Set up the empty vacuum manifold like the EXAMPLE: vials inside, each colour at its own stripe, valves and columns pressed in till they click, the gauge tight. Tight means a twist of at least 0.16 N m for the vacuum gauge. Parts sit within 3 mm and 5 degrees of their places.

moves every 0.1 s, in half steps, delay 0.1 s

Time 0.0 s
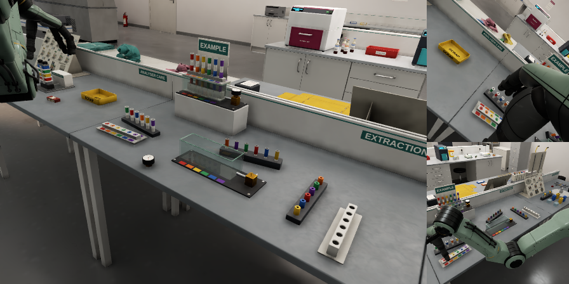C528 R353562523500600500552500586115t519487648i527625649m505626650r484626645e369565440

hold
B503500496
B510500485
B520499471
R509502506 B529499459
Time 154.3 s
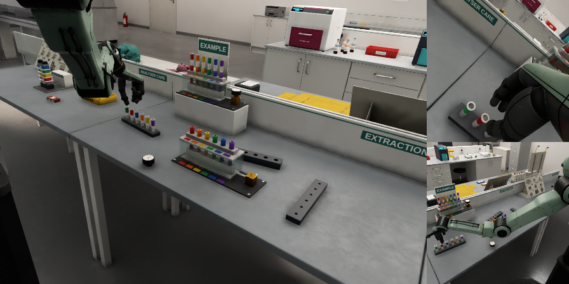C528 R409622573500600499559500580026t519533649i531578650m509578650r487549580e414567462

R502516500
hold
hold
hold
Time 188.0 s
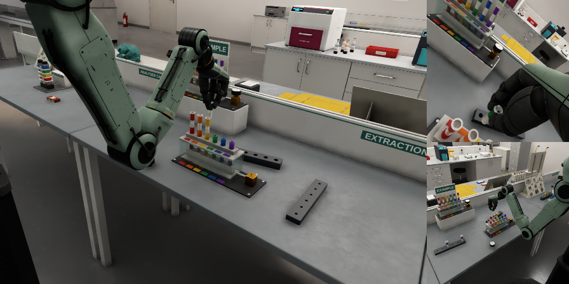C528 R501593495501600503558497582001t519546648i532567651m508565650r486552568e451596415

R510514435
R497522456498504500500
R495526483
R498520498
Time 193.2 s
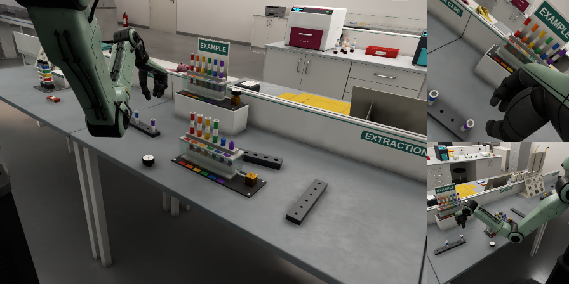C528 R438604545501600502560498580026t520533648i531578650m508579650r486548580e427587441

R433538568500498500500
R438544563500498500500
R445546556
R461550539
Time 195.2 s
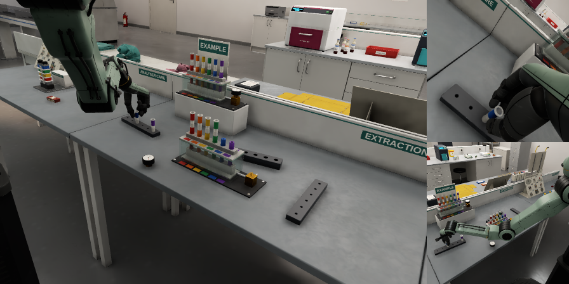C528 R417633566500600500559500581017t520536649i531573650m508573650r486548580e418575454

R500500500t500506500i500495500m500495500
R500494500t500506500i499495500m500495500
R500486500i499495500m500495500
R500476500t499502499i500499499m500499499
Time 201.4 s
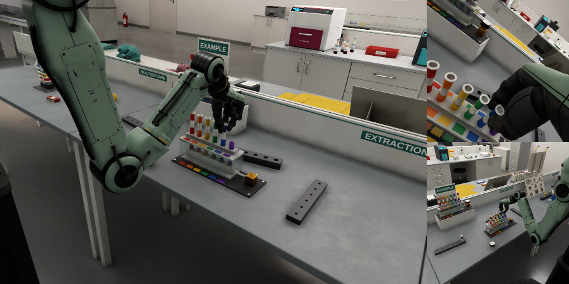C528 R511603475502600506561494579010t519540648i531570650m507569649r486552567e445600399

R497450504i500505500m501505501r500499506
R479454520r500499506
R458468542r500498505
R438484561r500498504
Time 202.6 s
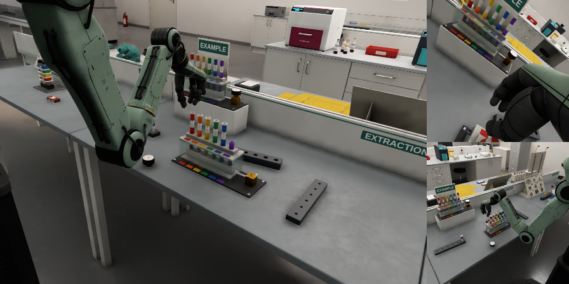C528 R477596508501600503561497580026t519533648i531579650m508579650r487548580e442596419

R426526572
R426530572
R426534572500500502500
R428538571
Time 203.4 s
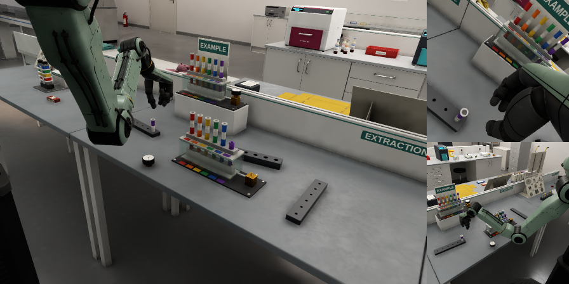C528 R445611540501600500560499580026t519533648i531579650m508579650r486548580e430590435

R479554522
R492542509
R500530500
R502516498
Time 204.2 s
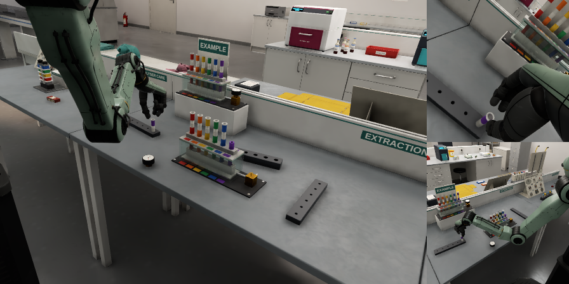C528 R438624546500600500560499580026t519533648i531579650m508579650r486548580e428590435

R502532500
R502540502i500499500m500499500
R500532500t500504500i500495500m500495500
R500516498
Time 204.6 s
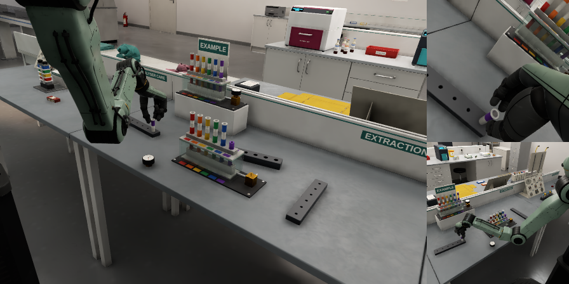C528 R439631546500600499560500580026t519533648i531579650m508578650r486548580e428590435

R500506498i500495500m500495500
Rt500503500i500495500m500495500
Rt500503500i500495500m500495500
R500498500t500503500i500495500m500495500
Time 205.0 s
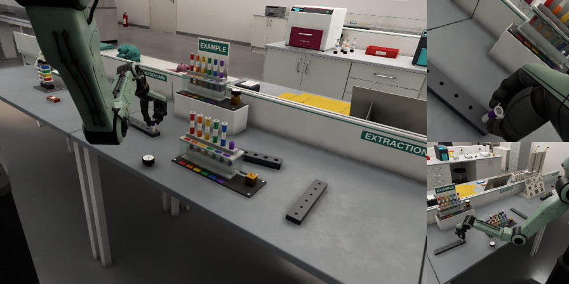C528 R439633545500600500560500580015t520537648i531572650m508572650r486548580e428590434

R500494500t500503500i500495500m500495500
R500486500t500503500i500494500m500495500
R500476500t500499500i499499500m500495500
R502468498t500504499i499498499m500499499
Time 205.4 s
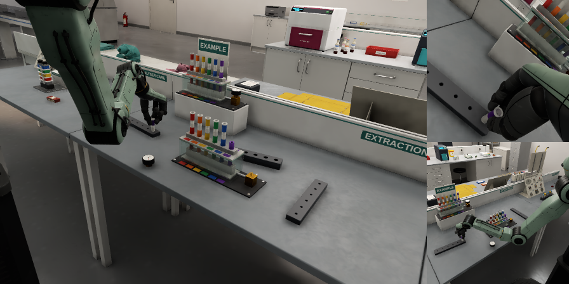C528 R439632545500600500560500580008t520539649i532567651m508566650r486548580e428590434

R514464491t501512497i498495498m499497498r500500497
R531464478t501514496m499497497r500500496
R553460464t501511497i499494498
R567456453t500511497i499492497m500494498r500500496
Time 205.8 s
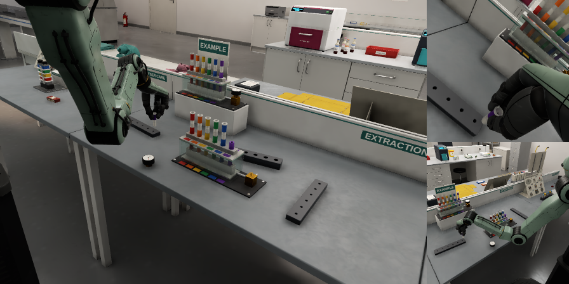C528 R442624543501600500560500580005t520542648i531567651m508565650r487548577e430591433

R577456447t500512497i498491497m500494498
R581456444500502500500t501514495i498490496m500493497r500500497
R584458442t501516495r500501497
R584460440r500501497
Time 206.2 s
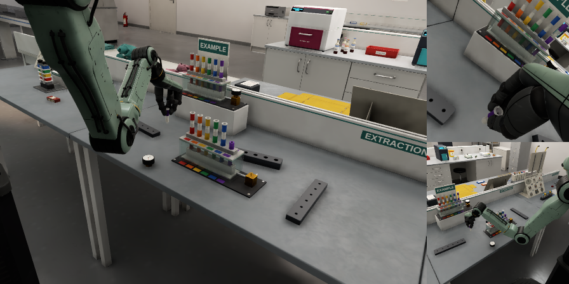C528 R458614532500600501560499580004t520542648i531566650m508564650r487548573e435594427

R587462438r500501497
R586464440
R587468438500500498500r500501498
R585470436
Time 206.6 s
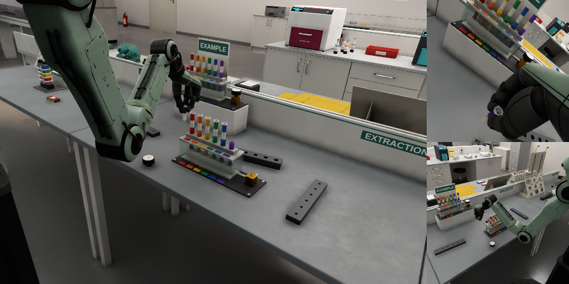C528 R477606518500600501560499580003t520542648i532566650m508564649r486550569e442595422

R585470436
R583472434r500502499
R584476432500502500500
R582478429
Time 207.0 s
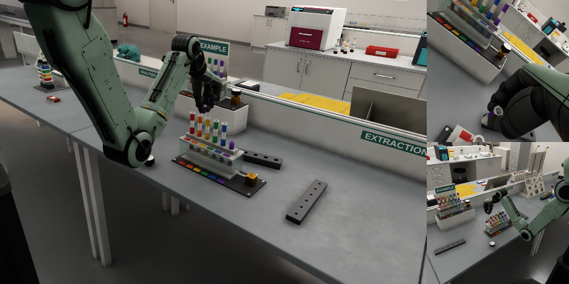C528 R496599504501600502560498580003t520542648i532566650m508564649r486551568e448596417

R579478427
R573480423498500498500
R560486419500500498500
R544492417500500498500
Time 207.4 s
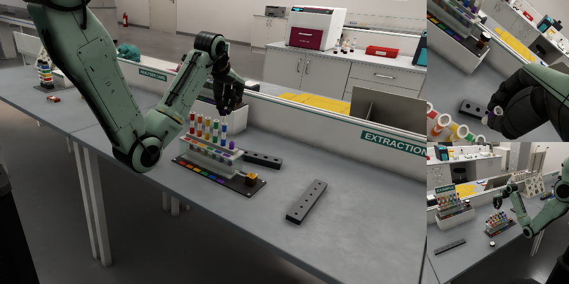C528 R514594487501600502560498580003t520542648i532566650m508564649r486552567e455596413

R520504426
R500518443
R496524471
R498524491
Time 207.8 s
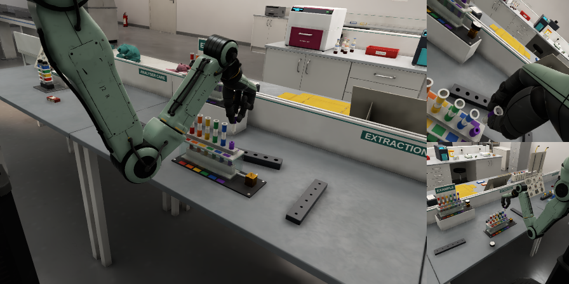C528 R519595471502600503560496580003t520542648i532566650m508564649r486552567e454598404

R500518500
hold
hold
hold
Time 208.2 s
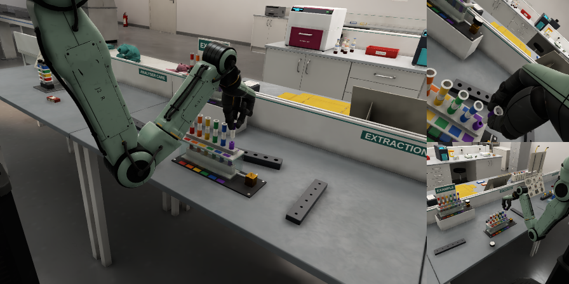C528 R519599470502600502560497580003t520542648i532566650m508564649r486552567e452599402

R500504498502500500500
R500510498506500501500
R500512498
R498512498
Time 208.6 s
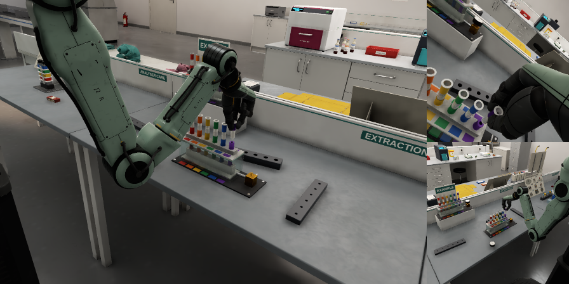C528 R519600470502600504560496580003t520542648i532566650m508564649r486552567e451599401

R500512500
R500512502
R500514500
R500516500
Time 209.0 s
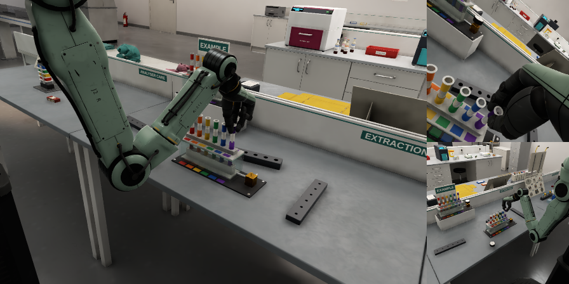C528 R519602470501600505560495580003t520542648i532566650m508564649r486552567e449600400

R500516500
R498518500
R500522500
R500526500
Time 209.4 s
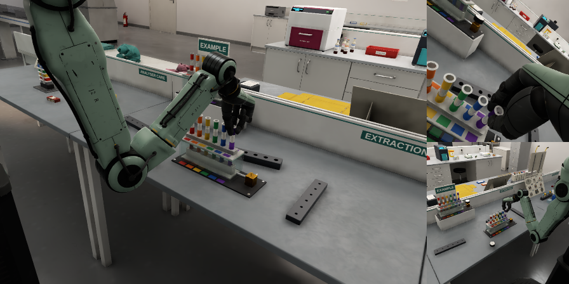C528 R519604470502600506560494580003t520542648i532565650m508564649r486552567e448600399

R500524500
hold
hold
R500514500t501508498i499496499m500497499
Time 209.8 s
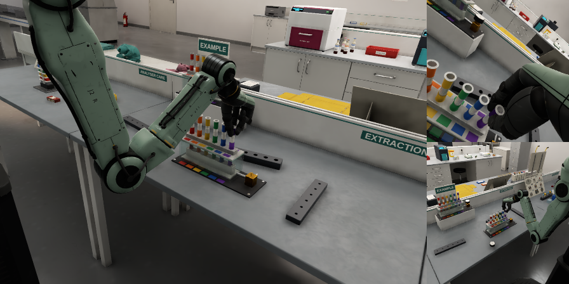C528 R519605470502600506560494580002t519543648i532565650m508563648r486552567e447600399

R500508500t500499500i500499500m500500501
R500508500i500501500m500501500
R500506500
R498502500t500500499i500501500m500502500
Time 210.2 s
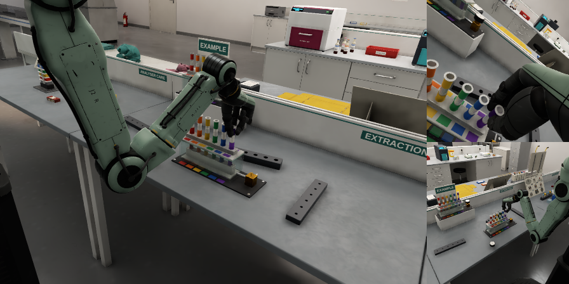C528 R519605470502600505560495580005t519540648i532566650m508563648r486552567e448600399

R498494500t500499500i500501500
R500484500t500495500i500505499m500506500r500500501
R500474500t500492501i501513500m500514501r500498505
R500458500i499512500m500515501r500499506
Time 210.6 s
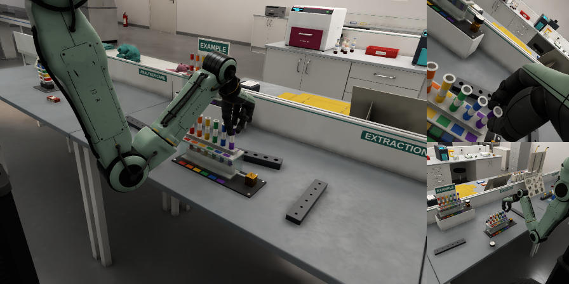C528 R519603470502600505560495580013t519537648i532570649m508568648r486552568e449600399

R498448502i498506500m500508501r500499506
R485446513498500500500t501500500r500499506
R470454524496500501500r500498505
R453468537495500503500t500501500r500498504
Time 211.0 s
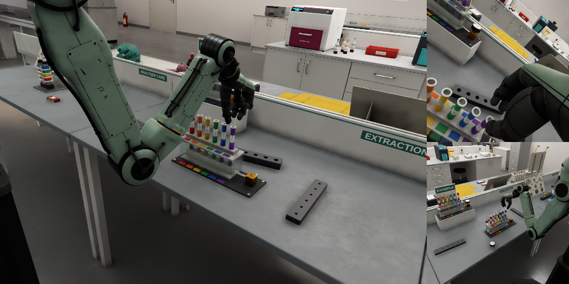C528 R516592472502600504560495580027t519533649i530579650m508579649r487550577e454598404

R445484546495500503500
R453506539496500501500
R466522526496500501500
R483528513
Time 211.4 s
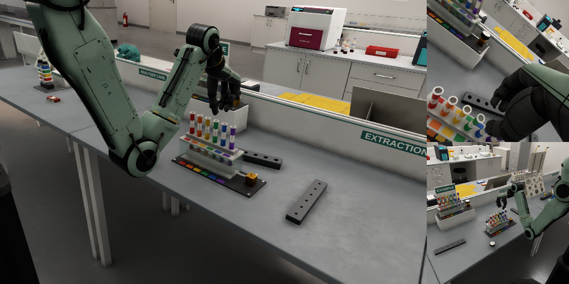C528 R506590480501600500561499579026t519533649i530579650m508579649r487548579e453597410

R495526503
R500516500
hold
hold
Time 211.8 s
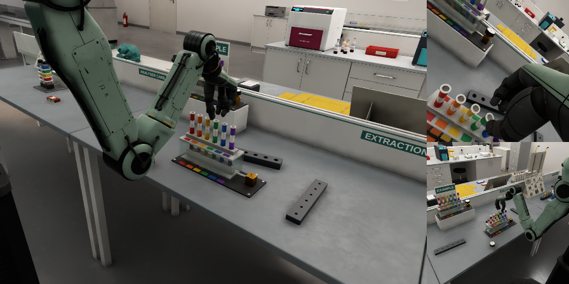C528 R505595481500600500561500580026t519533649i530579650m508579649r487548579e450598408

R507502508
R513504517
R514502519
R513504517
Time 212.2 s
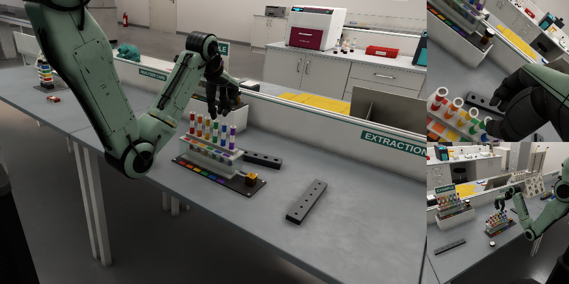C528 R506595483500600500561500580026t519533649i530579650m508579649r487548579e451598409

R508508512
R503510505
R500510500
R500508498
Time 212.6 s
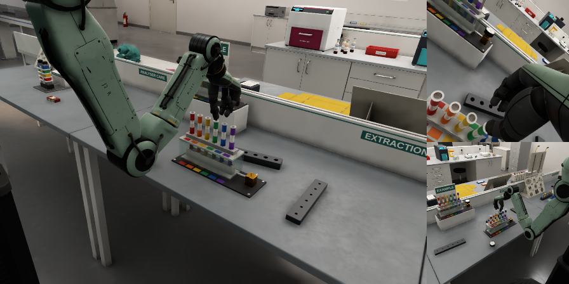C528 R508597485500600500561500580026t519533649i530579650m508579649r487548579e452597411

R502508498
R502512500
R500516500
R500522498
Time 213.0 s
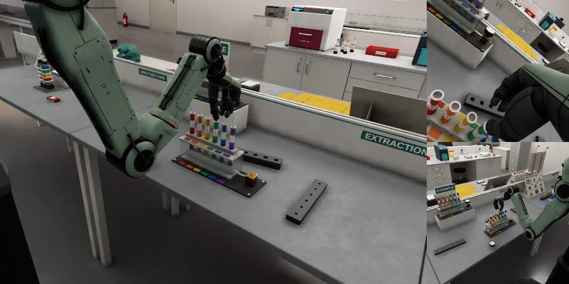C528 R508597485500600500561500580026t520534649i530579650m508579649r487548579e452597410

R500528498
R500530498
Rt498496501
R502530500
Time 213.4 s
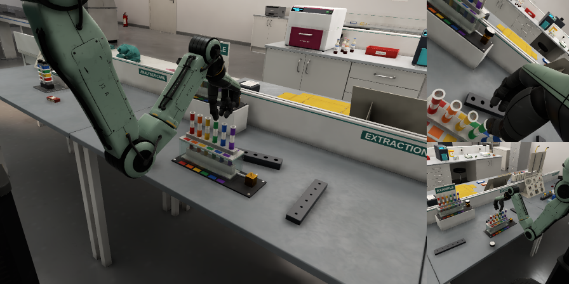C528 R508598485500600500561500580023t521537648i530579650m508579649r487548579e451597410

Rt498494502
Rt497494502
Rt497494502
R504522501t497493502
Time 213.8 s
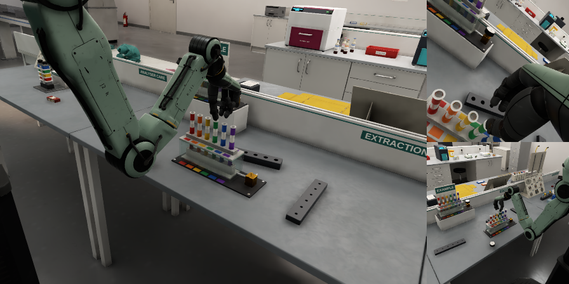C528 R508597485499600500561500580024t521536648i530579650m508579649r487548579e452597410

R504514503
R504506503t497495501
R502498500
R500488498
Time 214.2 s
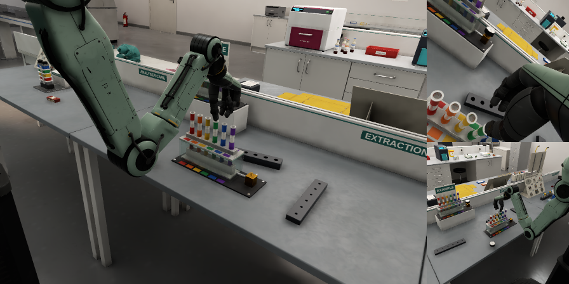C528 R508597486499600499561501580029t519531649i530579650m508579649r487548579e452597411

R498476498t499498500i500502501m500502501
R492472498500492498500t501498499i500505500m500506500
R482474500500484500500t502495499i500508500m500509500
R464480498500476500500t502492499i500510500m500510500
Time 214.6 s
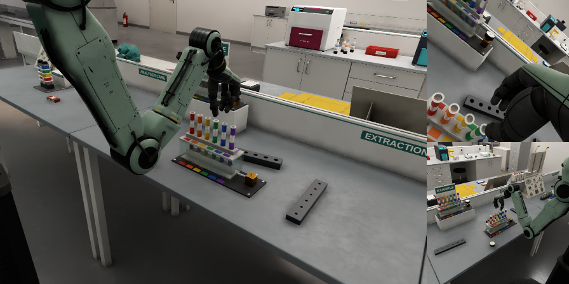C528 R507592485500600500557500582035t518528649i530582650m508583650r487548579e453596412

R444486496500470500500t501492500i500509500m500508500
R425496497500468500500
R413504496500464502500t500498500
R405514494500462502500
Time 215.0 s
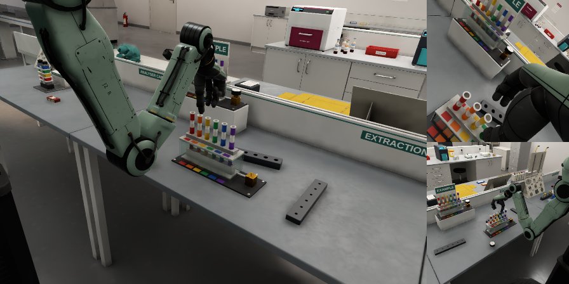C528 R493590485501600500537499593054t519520649i530593650m508592650r487548579e451597411

R403526494500464502500
R403536494500464502500
R403544494500462502500
R405554494500462502500
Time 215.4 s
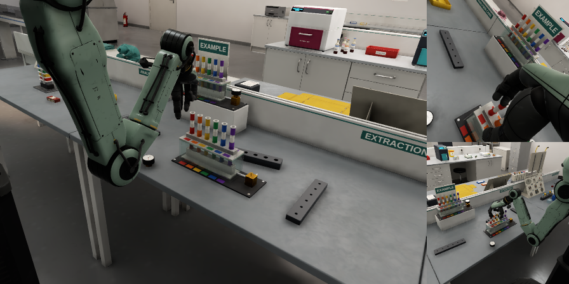C528 R472596483501600500509500600054t519520649i530593650m508593650r487548579e442600404

R411564496502464502500
R421576496501468504500
R433584496500472502500
R447590497500474502500
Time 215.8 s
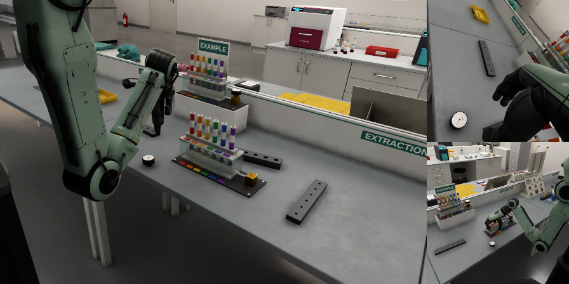C528 R453611483501600500483500599054t519520649i530593650m508593650r487548579e433602391

R464592498502478502500
R480582498502486502500
R490566498502492500500
R496548499502496500500
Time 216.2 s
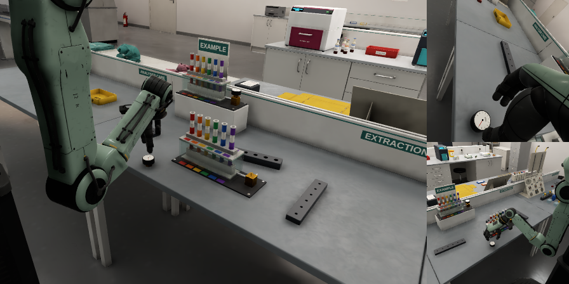C528 R446629482500600500469500595054t519520649i530593650m508593650r487548579e429602382

R500532500
R500516500
R500506500500500500500
hold
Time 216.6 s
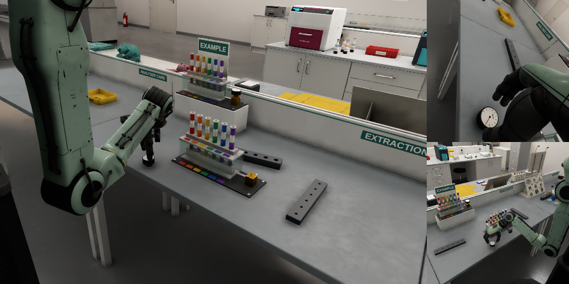C528 R446635482500600500468500595054t519520649i530593650m508593650r487548579e428602379

hold
R500506498
R500514498
R500524500
R502532500t500502500i500499500m500499500
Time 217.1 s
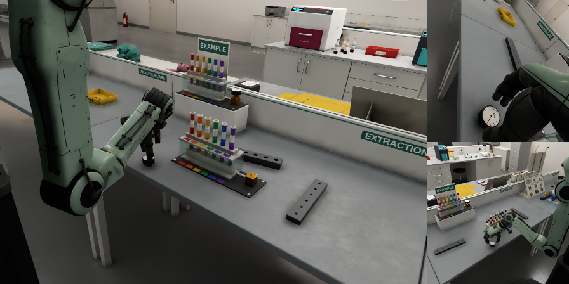C528 R446637482500600500468500595054t519520649i530593650m508593650r487548579e427602379

R500526500t500506500i500495500m500495500
R500516500t500509500i500492500m500492500
Rt500510500i500490500m500490500
Rt500503500i500496500m500495500
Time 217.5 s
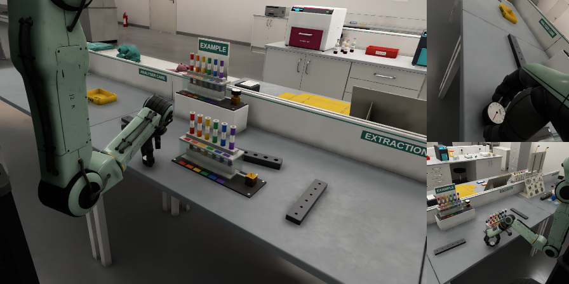C528 R446642482500600500468500595044t520525649i530588650m508588650r487548579e427602378

Rt500499500i501500500m499500500
Rt501506498i500498499m500498499r500500499
R500498500t501514497i499494499m500495498r500500497
R500494500t501518496i499492498m500492497r500500496
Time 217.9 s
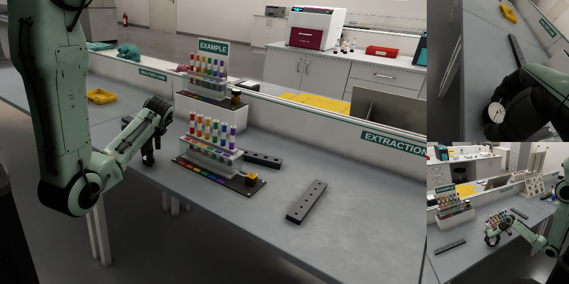C528 R446642482500600500468500595037t520528648i531585650m508584650r487548579e427602378

R500486500t501516497r500500496
R502480498i499490498m500491497r500500497
R514476493t501516496m500492498r500500497
R528474485498502500500r500501497
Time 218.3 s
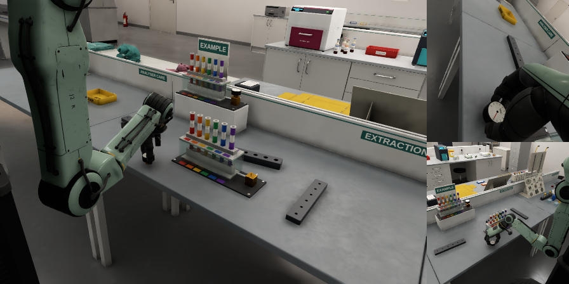C528 R447639482500600500468500595035t520529648i531584650m508584649r487548574e427602378

R546472475i499491498r500501497
R562472466500504500500r500501497
R578472457500506500500
R588472453498506500500r500501498
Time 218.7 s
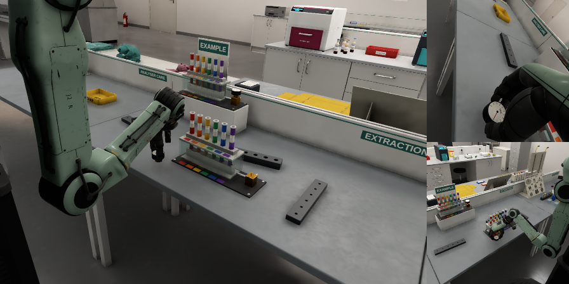C528 R458633475500600500470499596035t520530648i531584650m508584649r487549570e426602379

R594472452498504500500
R594474452498504500500r500501498
R596474453498506500500
R596472453
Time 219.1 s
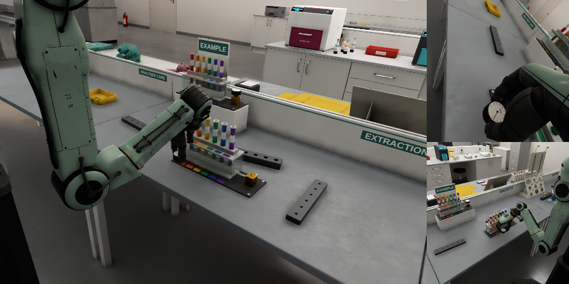C528 R478627465499600501474499597035t520530648i531584650m508584649r486551568e429602385

R595472455498504500500
R597474457
R598476459496502497500
R602476464
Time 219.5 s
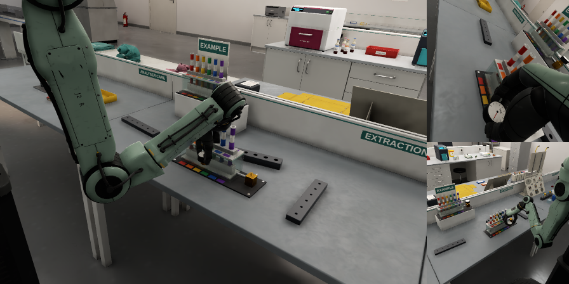C528 R499621455499600501477499597035t520530648i531584650m508584649r486551567e440602391

R603480475498500500500
R605486487
R603494507
R590502527498498498500
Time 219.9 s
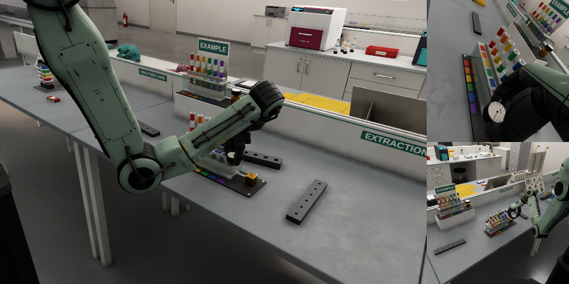C528 R522617450499600501477499597035t520530648i531584650m508584649r486551567e459598396

R570510535498496498500
R546518534
R524530521
R507540508
